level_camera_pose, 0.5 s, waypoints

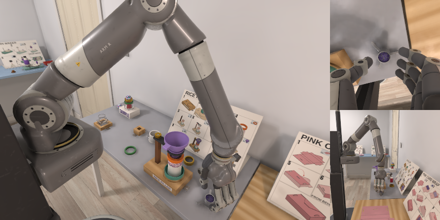R 193 589 422, 0 100 0, 46 0 -89, 57, tips 0 -42 176, 30 39 178, 0 39 178, -30 39 178. Camera 654, 2 49 87, 100 -3 0
R548647356500600500546500411057t500500500i500500500m500500500r500500500

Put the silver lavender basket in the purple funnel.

R548652356501600500546499411039t500508500i500492500m500492500r500494500
